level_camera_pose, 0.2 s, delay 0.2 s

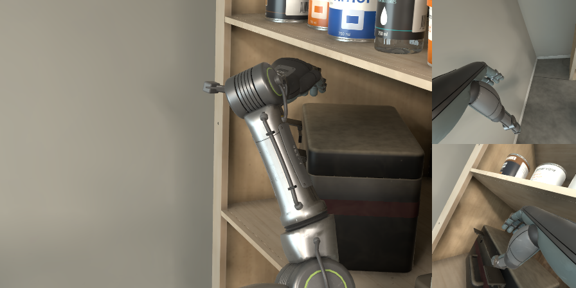R 145 338 1338, 23 73 64, 40 -67 62, 75, tips 18 9 148, 25 102 150, 5 102 149, -15 103 145, -33 105 130. L -909 300 1425, 0 100 0, -39 0 -92, 114, tips 18 13 147, 25 -124 148, 5 -125 149, -15 -125 145, -33 -123 122. Camera 631, 0 30 96, 100 -1 0
R536584585523573564540433562075t500500500i500500500m500500500r500500500l500500500 L273575606500600500461500408114t500500500i500500500m500500500r500500500l500500500

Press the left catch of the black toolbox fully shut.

R533586608540572557552431551075 L272575606500600500461500408114
